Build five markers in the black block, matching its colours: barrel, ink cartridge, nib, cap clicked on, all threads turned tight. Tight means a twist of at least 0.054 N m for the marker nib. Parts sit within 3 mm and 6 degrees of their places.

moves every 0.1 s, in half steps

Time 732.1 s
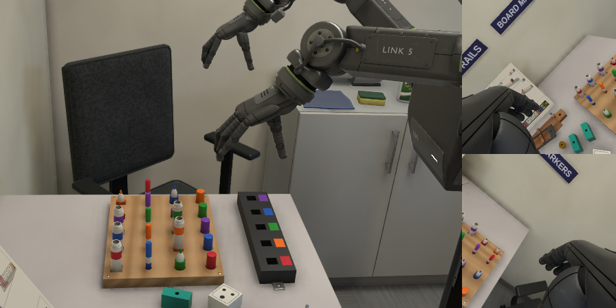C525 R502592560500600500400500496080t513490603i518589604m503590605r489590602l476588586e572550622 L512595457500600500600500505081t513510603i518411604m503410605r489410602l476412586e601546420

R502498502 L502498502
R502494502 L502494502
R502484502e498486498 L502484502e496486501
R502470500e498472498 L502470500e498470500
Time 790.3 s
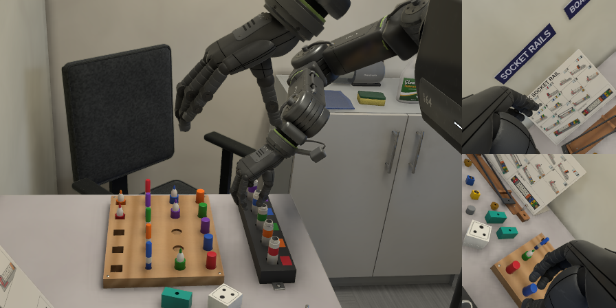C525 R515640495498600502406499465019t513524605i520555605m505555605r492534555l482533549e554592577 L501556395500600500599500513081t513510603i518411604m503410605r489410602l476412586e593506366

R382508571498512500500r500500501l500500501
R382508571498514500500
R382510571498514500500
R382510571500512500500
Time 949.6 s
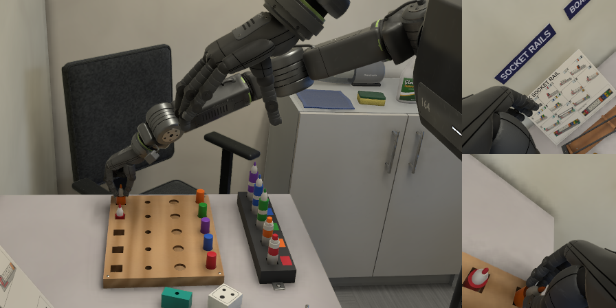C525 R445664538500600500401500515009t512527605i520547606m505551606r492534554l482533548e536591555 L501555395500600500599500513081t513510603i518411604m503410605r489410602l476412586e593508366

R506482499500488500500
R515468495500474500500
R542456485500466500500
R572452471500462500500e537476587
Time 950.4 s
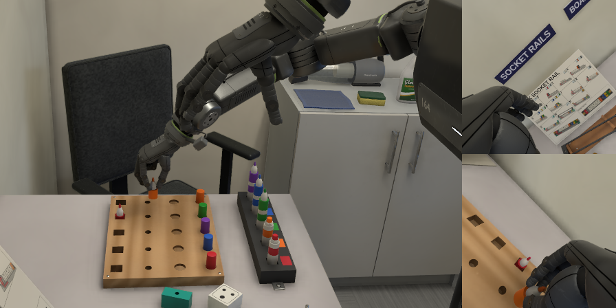C525 R467653528499600501402499479009t512527605i520547606m505551606r492534554l482533548e546586576 L501555395500600500599500513081t513510603i518411604m503410605r489410602l476412586e593508366

R624474444500462498500e544480553
R625476446500462498500
R623474446500462498500
R625476446500462498500
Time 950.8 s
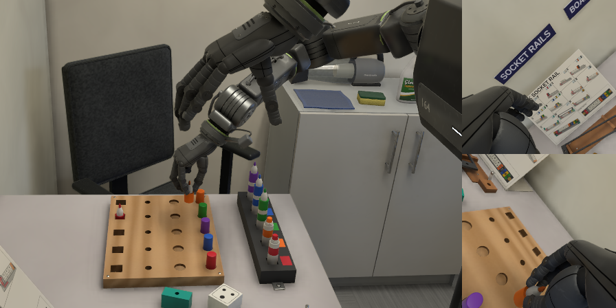C525 R488648519499600501409500458009t512527605i520547606m505551606r492534554l482533548e554583585 L501555395500600500599500513081t513510603i518411604m503410605r489410602l476412586e593508367

R623474446500462498500
R622474444500462498500
R622474444500462498500
R623476446500462498500
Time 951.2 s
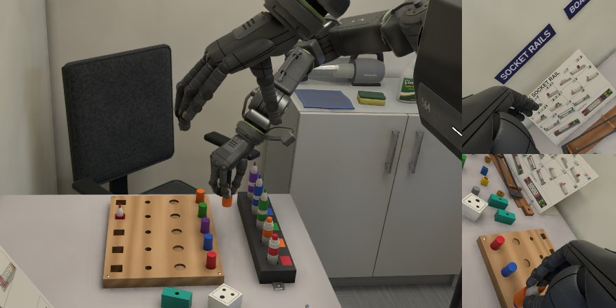C525 R506645511499600502419500441009t512527605i520547606m505551606r492534554l482533548e559581589 L501555395500600500599500513081t513510603i518411604m503410605r489410602l476412586e593508367

R621478447500460498500
R613482452500460498500
R587494463500462498500e500494502
R558508474500464498500
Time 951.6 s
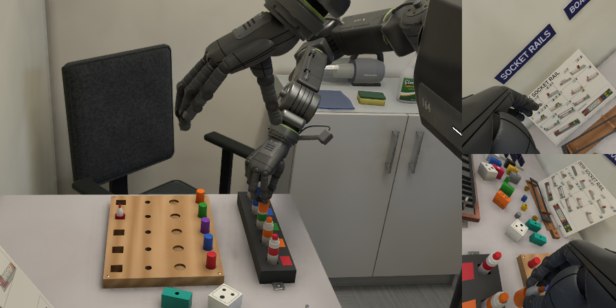C525 R525642504499600502434500425009t512527605i520547606m505551606r492534554l482533548e561580591 L501555395500600500599500513081t513510603i518411604m503410605r489410602l476412586e593508367

R530512487500474498500
hold
hold
hold
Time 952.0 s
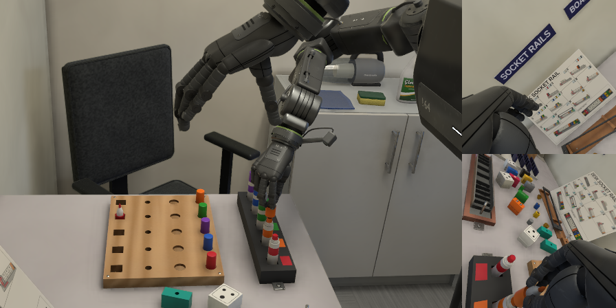C525 R528643502500600501443501418009t512527605i520547606m505551606r492534554l482533548e561580591 L501555395500600500599500513081t513510603i518411604m503410605r489410602l476412586e593508367

hold
R502504500498500502500
R502510502496500503500
R502516502
R502520502
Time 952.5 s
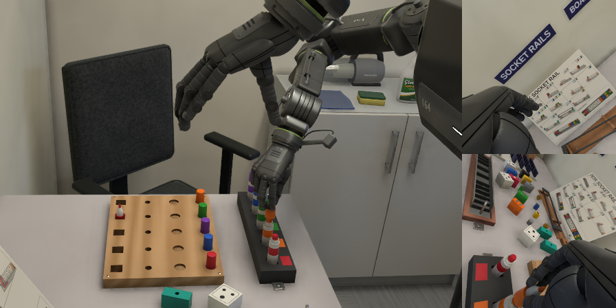C525 R528644502499600500443499418009t512527605i520547606m505551606r492534554l482533548e561580591 L501555395500600500599500513081t513510603i518411604m503410605r489410602l476412586e593508367

R502518500
R502514500
R502508500
hold
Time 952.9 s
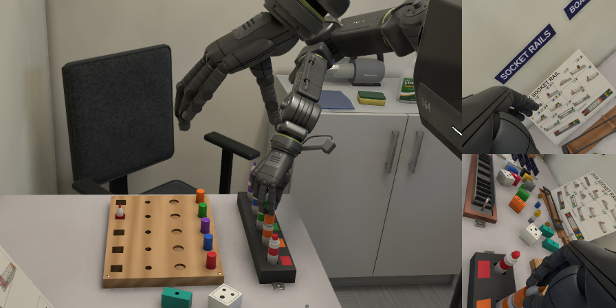C525 R528647502498600500443499418009t512527605i520547606m505551606r492534554l482533548e561582590 L501555395500600500599500513081t513510603i518411604m503410605r489410602l476412586e593508367

hold
hold
R502500500500540500500t502505498r500500499
R502500500500580500500t501504499
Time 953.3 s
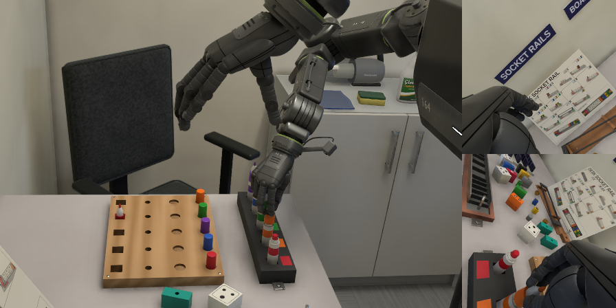C525 R528648502499600500435500424009t513527605i520547606m505551606r492534553l482533548e562582590 L501555395500600500599500513081t513510603i518411604m503410605r489410602l476412586e593508367

R502500500500612500500t500501500i500499500m500499500
R500500500498612502500t500499500i500501500m500501500r500500501
R500498500498560502500t500499500i500502500r500500501
R502500500500494502500t500498500i500503500m500502500
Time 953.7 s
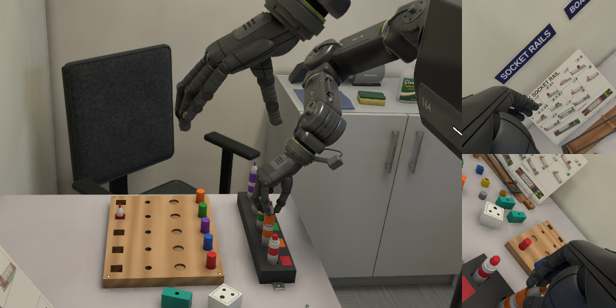C525 R528648502499600500406499465011t512526605i520548606m505552606r492534554l482533548e563594584 L501556395500600500599500513081t513510603i518411604m503410605r489410602l476412586e593508367

R502500502502430502500t500497500i500504500m500503500e497446531
R505500503502392502500t500494500i500509500m500506500l500500501
R505500503500374500500t501492500i500510500m500507500r500500501
R505500503498370500500t501495500
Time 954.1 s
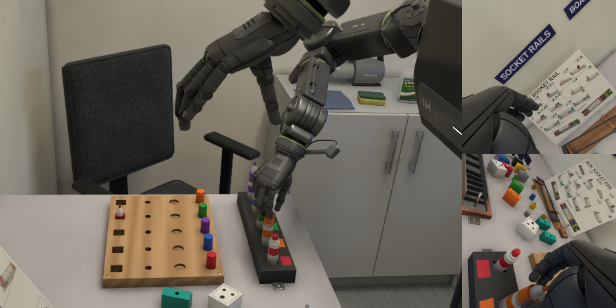C525 R529649502499600502443501418026t512519605i520557606m505559606r492534554l482533549e562584589 L501555395500600500599500513081t513510603i518411604m503410605r489410602l476412586e593508367

R500498502496374501500m500502500r500500501l501500501e446426495
R496498501496378501500
R494498501498378500500t500501500
R496498501498374500500
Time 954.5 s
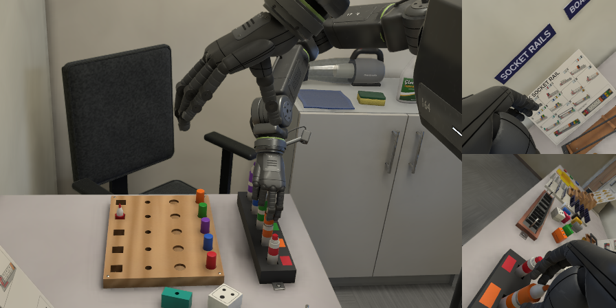C525 R528649503498600501512501401028t513519605i520560606m505560606r492534555l483533550e553574587 L501556395500600500599500513081t513510603i518411604m503410605r489410602l476412586e593508367

R502498498498368498500
R504498497498364498500
R504500497498362498500e424508414
R502502498500362498500e418490403
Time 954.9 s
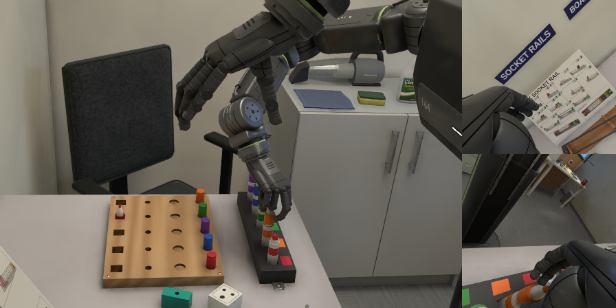C525 R528649502499600498579500438028t513519605i520560606m505560606r492534555l483533550e543576577 L501555395500600500599500513081t513510603i518411604m503410605r489410602l476412586e593508367

R502502498502362500500e411462387
R500502500502362502500e414440377
R500500500502362502500e420420364
R500500502504362501500e432412353
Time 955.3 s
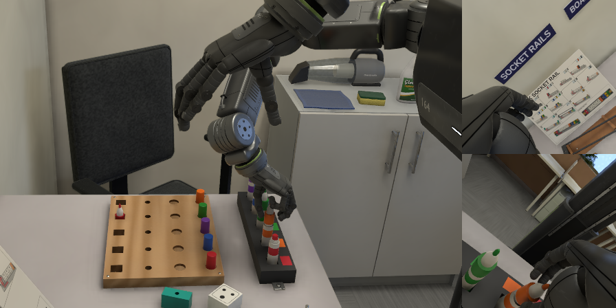C525 R528650502500600497599501514028t513519605i520560606m505560606r492534555l483533550e529568557 L501556395500600500599500513081t513510603i518411604m503410605r489410602l476412586e593508367

R498500502504362501500e451420358
R499502504504364501500t500502500i500498500m500498500e468436372 Le496500501
R498502502504376501500t500506500i500493500m500494500e482454394
R501504504504396501500
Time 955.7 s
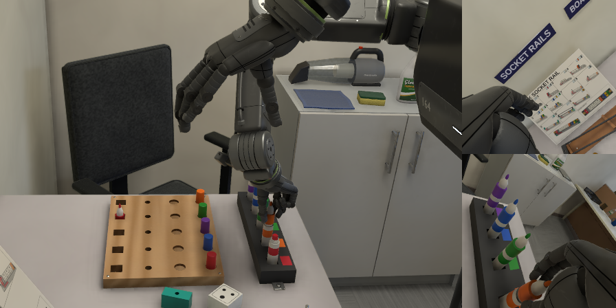C525 R528651502500600499561501579021t513523605i520556606m505556606r492534555l483533550e522556536 L501556395500600500599500513081t513510603i518411604m503410605r489410602l476412586e593508366

R500500502504428501500t500506499i500496499m500497499
R502500502502462502500t500502499i500498499m500498499
R502500502
R502500502500496500500t499501500m500499500
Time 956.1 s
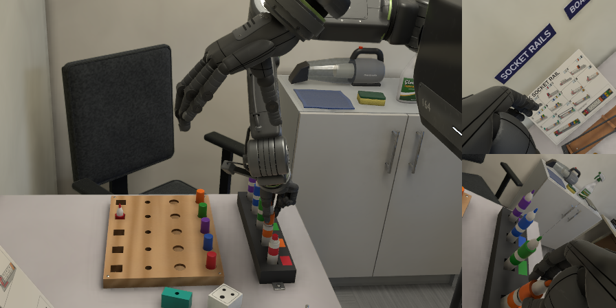C525 R528651502500600500541500591017t513524604i520554605m505554605r492534555l483533550e522555530 L501556395500600500599500513081t513510603i518411604m503410605r489410602l476412586e593508366

Rt500504499
Rt500505499m500499500r500500498l500500498
R502498502500508500500t501507498i499497499m500498499
R502498502500532500500t501511497i499494498m500495498r500500497l500500498e498506513
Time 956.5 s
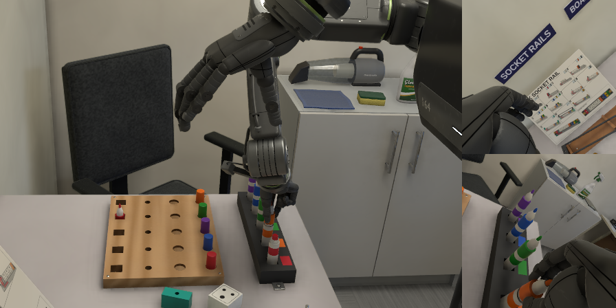C525 R528651502500600500542500591015t513526604i520554605m505553605r492534553l482533548e522555530 L501556395500600500599500513081t513510603i518411604m503410605r489410602l476412586e593508366

R501500504500564500500l500500498
R501500504498598500500r500500498e503514550
R501500504498622500500t501511497r500500498l501500498 Le496500503
R502500502500634500500t501509498r500500498
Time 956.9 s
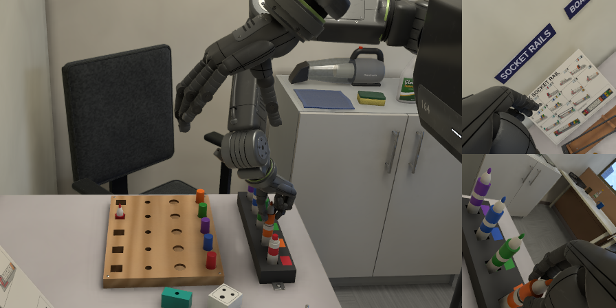C525 R528651502500600500585500553014t512526604i520554605m506553605r492533551l483533546e522557537 L501556395500600500599500513081t513510603i518411604m503410605r489410602l476412586e593509367

R502500502500640500500t502511497r500500498l500501498
R502500502500640500500e535536618
R503500504498642500500r500501498l500500498
R503500504498642500500
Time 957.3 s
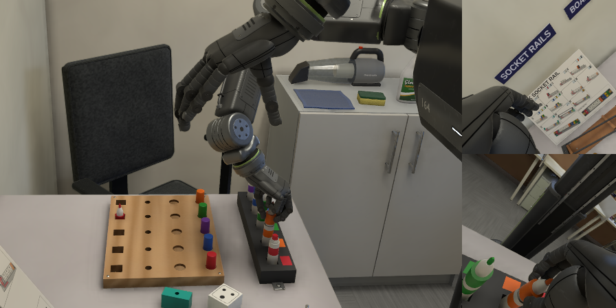C525 R528651502500600500599501484014t513526604i520554605m506553605r492534549l482534544e527561555 L501556395500600500599500513081t513510603i518411604m503410605r489410602l476412586e593508367

R501500504498642500500i499494499l500501499e563522617
R502500502498640500500
R502500502498638500500r499501499e569516596
R502500502498626500500e567516582
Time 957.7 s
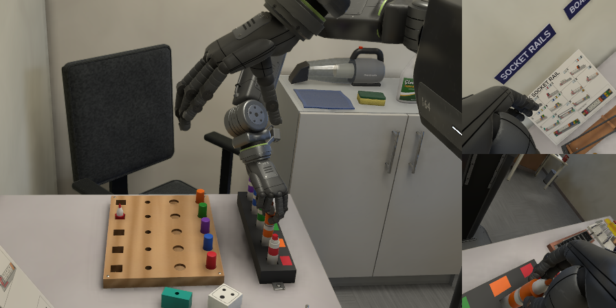C525 R528652502500600502546502411014t513526604i520553605m505553605r492535548l482535543e537563573 L501555395500600500599500513081t513510603i518411604m503410605r489410602l476412586e593508367

R502500502498614500500t502508498i499495499e560518567
R504500499498604500500t502507498i499496499m500497499r500501499e558528555
R506498497496600501500t502506499m500498500r500501500e568552551
R505498495496600501500t501505499i499497499
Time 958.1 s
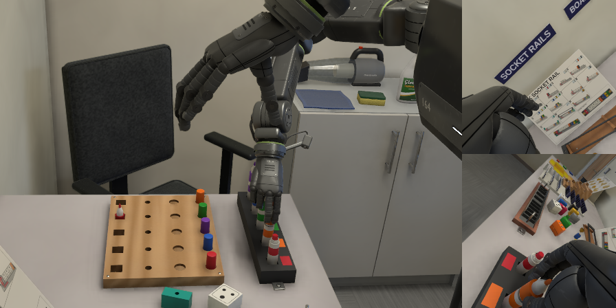C525 R528651502501600501487502401015t513526604i520553605m506553605r492536547l482535543e547568584 L501556395500600500599500513081t513510603i518411604m503410605r489410602l476412586e593508367

R504500499498608502500r500500501l500500501
R502500500499622504500t502505498i500498499m500499499
R498498500499626504500t501502500i500499500m500499500
R498496498497618507500t500499500i500499500m500499500r500500499l500500499
